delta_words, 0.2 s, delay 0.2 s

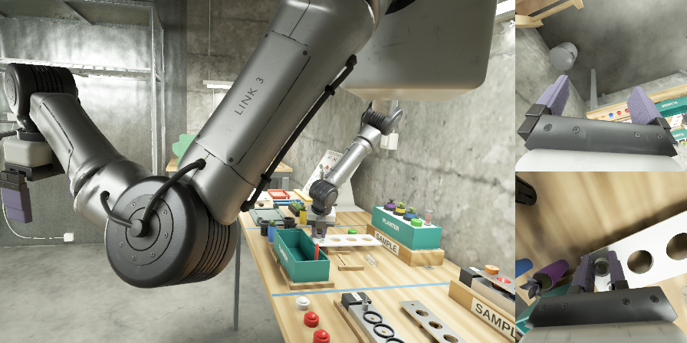R 236 413 1097, 4 93 36, 99 0 -12, 25. L -324 151 495, -5 99 9, 32 -7 95, 94. Base. Camera 1345, 1 18 98, 100 -4 0

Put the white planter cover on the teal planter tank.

R left 21 up 73 near 53 tipnear 4 ccw 19 tipright 2 close 25 L right 0 B500500500
